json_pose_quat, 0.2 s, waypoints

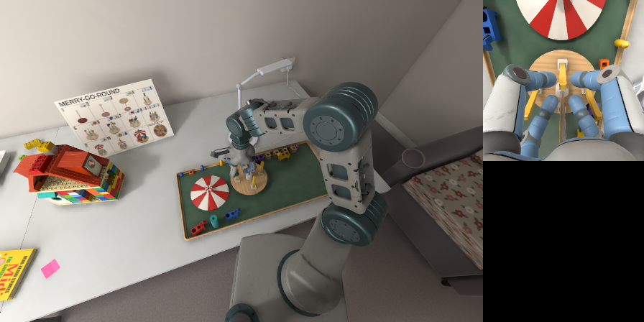R 426 239 875, 1 3 -100, 95 -30 0, 32, tips 0 -27 157, 27 0 157, 0 24 157, -24 0 157. Base. Head 8 55. Camera 11 173 1526, 57 8 -82, 14 -99 0
{"arm": {"position": [0.426, 0.239, 0.875], "rotation": [0.010, -0.806, -0.591, -0.012], "gripper": 0.032, "thumb": [0.000, -0.027, 0.157], "index": [0.027, 0.000, 0.157], "middle": [0.000, 0.024, 0.157], "ring": [-0.024, 0.000, 0.157]}, "base": [0.000, 0.000, 0.000], "head": [0.140, 0.960]}

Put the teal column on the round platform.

{"arm": {"position": [0.425, 0.239, 0.896], "gripper": 0.033, "thumb": [0.000, -0.026, 0.158], "middle": [0.000, 0.026, 0.158], "ring": [-0.026, 0.000, 0.157]}}
